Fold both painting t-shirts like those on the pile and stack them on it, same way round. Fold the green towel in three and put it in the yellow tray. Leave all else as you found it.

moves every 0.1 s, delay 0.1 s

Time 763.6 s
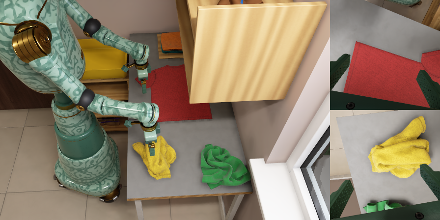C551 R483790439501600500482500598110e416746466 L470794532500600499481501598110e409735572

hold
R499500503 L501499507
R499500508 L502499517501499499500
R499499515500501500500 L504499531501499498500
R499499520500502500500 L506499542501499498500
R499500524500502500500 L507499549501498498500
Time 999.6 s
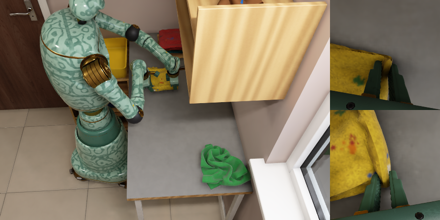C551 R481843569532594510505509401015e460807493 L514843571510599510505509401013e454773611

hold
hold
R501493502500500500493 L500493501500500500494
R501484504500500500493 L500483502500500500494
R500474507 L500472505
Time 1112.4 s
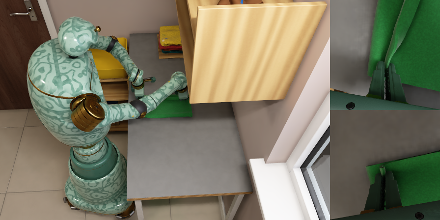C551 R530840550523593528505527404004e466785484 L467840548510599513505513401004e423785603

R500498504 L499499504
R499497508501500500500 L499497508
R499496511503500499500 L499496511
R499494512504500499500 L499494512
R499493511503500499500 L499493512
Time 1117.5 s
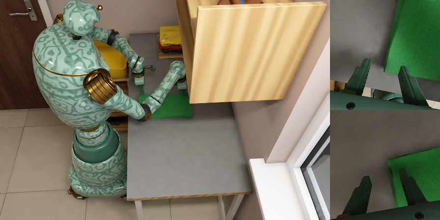C551 R529831557524595522505521402046e470803493 L467830556510599502505502400046e423784616

R497502496487500502500e509490511 L502503497494500501500
R498503495486500502500 L501503496493500500500
R498503495486500502500 L501503495493500500500
R498502495487500502500 L502503496494501500500
R498502495487500502500 L502503496494501500500
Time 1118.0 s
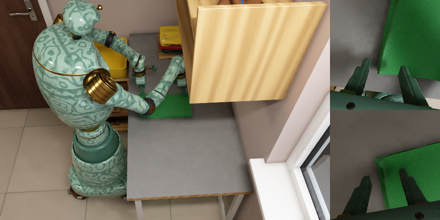C551 R528833555520598498504497400046e476798499 L468832554508599490505490401046e419788616

R498501496490500501500 L501502497495500500500
R498500498493500501500 L500502498496500501500
R499500498496500501500
L500500499499500500500
hold
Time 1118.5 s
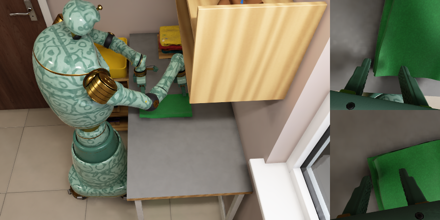C551 R527834554518597484505483402046e480793502 L468834553507598483505483402046e417790616

hold
R500503501500500500504 L500502499500500500504
R500507502 L500506498
R499511502 L499511498
R499513502 L499514497
R499515501 L500516497
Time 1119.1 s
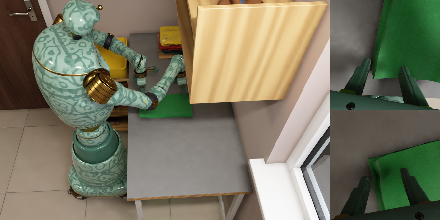C551 R527836554518597484505482402050e478794503 L469836552507598483505482402046e416791615

R500514500 L500515498
R499511499 L499512499
R499508499 L499508499
R500504499 L500504500
hold
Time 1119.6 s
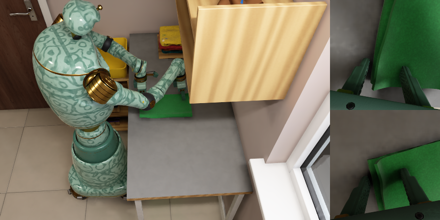C551 R527843554518597484505483402050e475795505 L468843552507598483505483402050e414794613

hold
R500500499500500500497 L500500499500500500497
hold
R500500500500500500497
L499500500501500499497
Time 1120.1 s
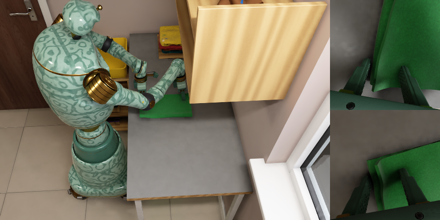C551 R527844554518597483505482402044e475796505 L469844551507598483505482402047e414794613

R500499500500500499497
L500500501500500500497
R499500500501500500497
L500500501500500500497
R500500500500500500497
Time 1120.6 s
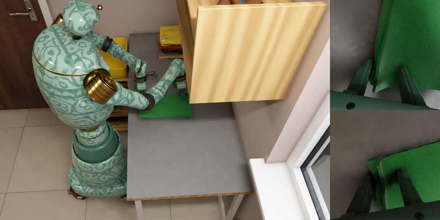C551 R527843554518597484504483402039e475796504 L469844551508598483505482402039e414794613

L499500500500500500497
R500500500500500500497
L500501500500500500497
R500500500500500500497
L500500500501500500497
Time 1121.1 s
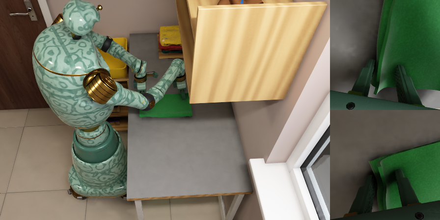C551 R527843554518597484504483402031e475796505 L469844551508598482505482402034e414794613

R500501501500500500497
L500500500500500500497
R499500500500500500497
L499501500500500500497
R500500500501500500497
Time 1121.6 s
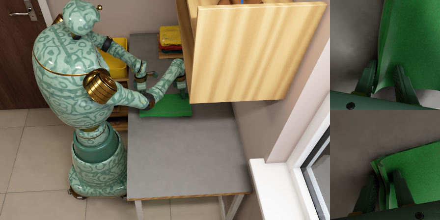C551 R527843554518597483504482402026e475796505 L469844551508598483505482402027e414794613

L499500500500500500497
R500501500500500500497
L500501500500500500497
R499500500500500500497
L500501499500500501497
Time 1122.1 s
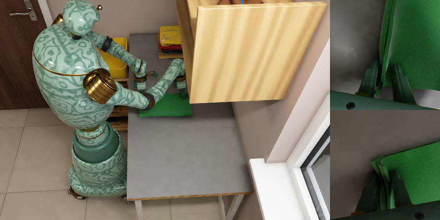C551 R527843554518597483504482402019e475796505 L469843552508598483505482402023e414794613

R500501500500500500497
L499501499500500500497
R499501500500500500497
L500501499500500500497
R500501500501500501497
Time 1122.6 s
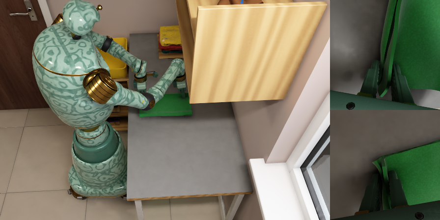C551 R527843554519597483504482402014e475796505 L469843552508598483505482402018e414794613

L499501500500500500497
R499501500500500500497
L499502499500500500497
hold
hold
R499501500500500501495 L500502499500500501493
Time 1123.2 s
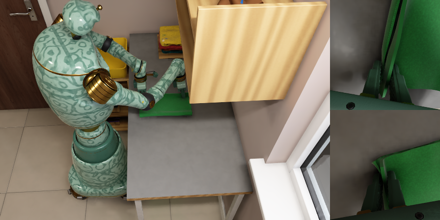C551 R527843554519597483504482402010e475796505 L469843552508598483505483402015e414794613

R499501500500500501495 L500502499500500501493
L499503500500500500495
L499503500500500500495
hold
hold
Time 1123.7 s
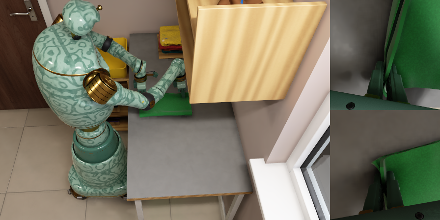C551 R527843554518597483504482402007e475795505 L469843551508598483505482402007e414794613

R500497499 L499499500
R500492498 L500494499e502500498
R500486496e509499490 L500487496
R500481494501500500500 L500480494
R500479492502500499500 L501479492502500500500
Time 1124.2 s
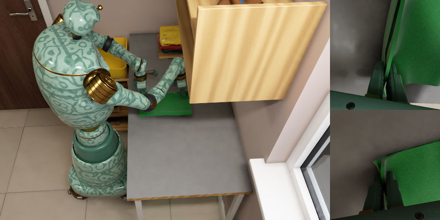C551 R527839553518597484505483402007e477795503 L469839550508598483505483402007e415794613

R500479492503499499500 L500480491503500500500
R500481490503499499500 L500480490503500500500
R501482490503500499500 L500481490504500500500
R501485491503500499500 L500485492
R500489493502500499500 L500489493502500501500
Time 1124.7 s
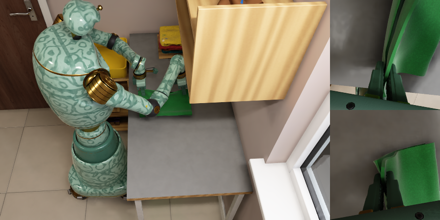C551 R528829548521597489505488401007e481796495 L469829545508599489505488401007e423788611

R499495496 L500494496
hold
hold
hold
hold
hold
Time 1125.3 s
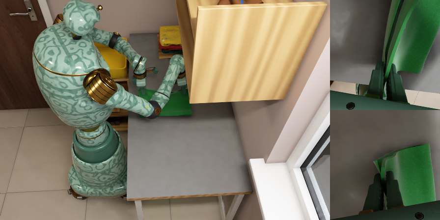C551 R527827547521597490505489401007e482796492 L469827544507599490505489401007e427785610

hold
R500494497502500499500 L500495497502500500500
R501488493503500497500 L501488493503500500500
R501481490505500496500 L501480489505500500500
R502475490507500494500 L501475489507500500500
R501472495508500494500 L502472494508500500500
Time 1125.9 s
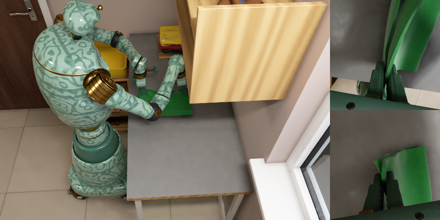C551 R528822544525597495505493400007e483796488 L469822542507600494505494400007e432781608

R501470500509500494500 L502469500508500500500e522466493
R502470506509500495500 L502469506509500500500
R502472510509500496500e505495502 L502471509509500500500
R502478511507500497500 L501478510507500500500
R502484509505500498500 L501484509505500500500
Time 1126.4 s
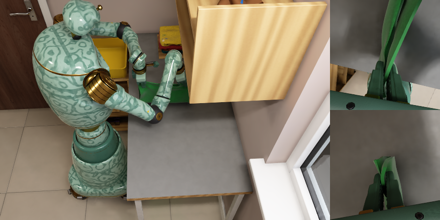C551 R529807545535593510505509401007e485795484 L470806542508599509505509401007e443762605

R500491506503500499500 L500491506
L500497502502500500500
hold
R500500499
L499499500
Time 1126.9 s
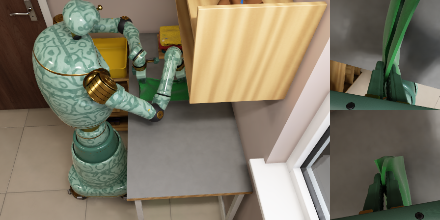C551 R529802548537592514505514401007e486794486 L471802545508599514505514401007e444756606

hold
hold
hold
hold
hold
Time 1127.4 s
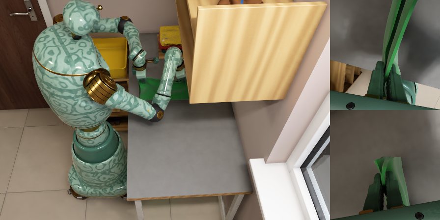C551 R529802548537592514505513401007e486794486 L471802545508599514505514401007e444756606

hold
B499501503
B497505511
B494511523
B490518537
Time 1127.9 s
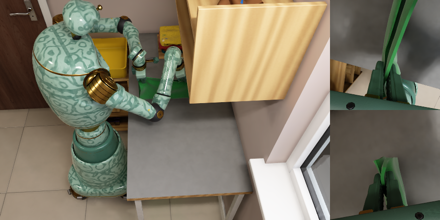C551 R528803550536592515506514401007e486794488 L470802546508599515507514401007e442756607

B486523549
B483527558
B480531567
B478533572
B477534575
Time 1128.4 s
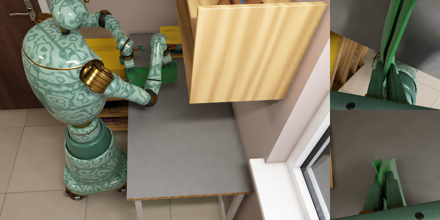C551 R506803582533592522525514404007e476794513 L449802567505599516525514404007e411756622

B477535577
B478534574
B480532569
B482528562
B485524552
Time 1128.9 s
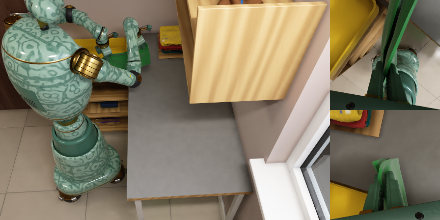C551 R464802619526592530550513414007e455794544 L413802590501599517550514415007e362756631

B488519541
B492513528
B496507515
hold
hold
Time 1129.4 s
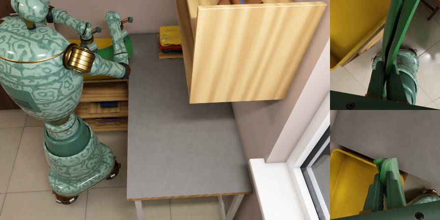C551 R440802633522592533561513422007e441794557 L394802597499599517561514422007e338756631

hold
hold
hold
hold
hold
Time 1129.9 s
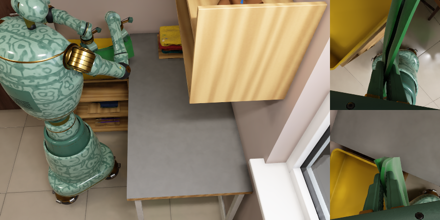C551 R441802633522592533561514422007e441794557 L394802597498599517561514422007e338756631

hold
hold
hold
hold
hold
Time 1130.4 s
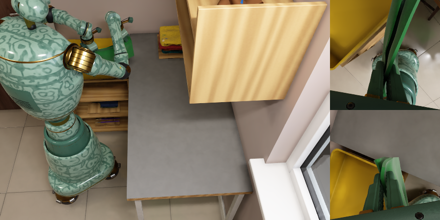C551 R441802633522592533561514422007e441794557 L394802597498599517561514422007e338756631

hold
hold
hold
hold
hold
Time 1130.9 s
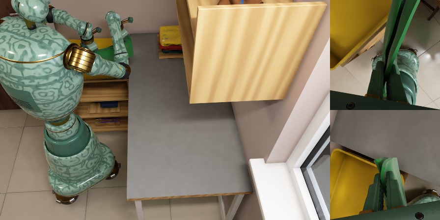C551 R441802633522592533561514422007e441794557 L394802597498599517561514422007e338756631

hold
hold
hold
hold
hold
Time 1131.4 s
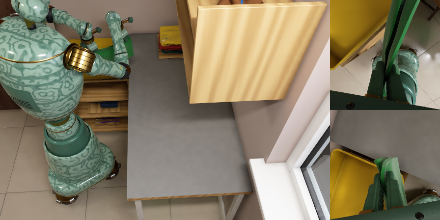C551 R441802633522592533561514422007e441794557 L394802597498599517561514422007e338756631

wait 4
L499500500
R498499503500501501500 L496500505500501501500
R495500507501502502500 L491499512501503501500
R492500512501504503500 L486499520502504501500
R489499514501505503500 L483500525502505502500
R488499516501506504500 L481500527502506503500
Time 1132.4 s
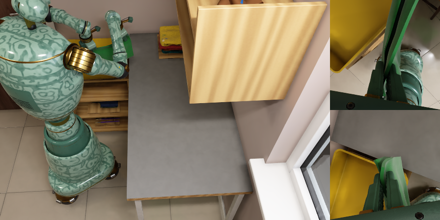C551 R439803636520592533558516420007e438794560 L391802602498598518558516420007e334756634

R489500516502506504500 L481500527502506503500
R489500516502506504500 L481501528502507503500e476506508
R488500516502506504500 L481501528502507503500e476509506
R488500516501506504500 L482501528503506503500
R488500515501506504500 L482500528503506503500
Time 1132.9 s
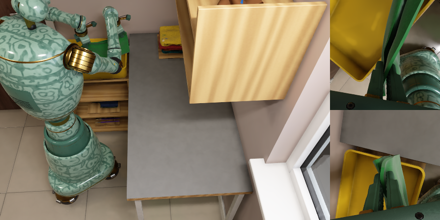C551 R433803645517593533547522414007e428793567 L381803617496598521547521414007e320759639

R488500515502506504500 L482501527503506503500
R488500516503506504500 L482501528503506503500
R487500516504505504500 L482501528504506503500e477498505
R487501516504505504500 L482501528504506502500e477498504
R487501516503505504500 L483501528504506502500e477504501
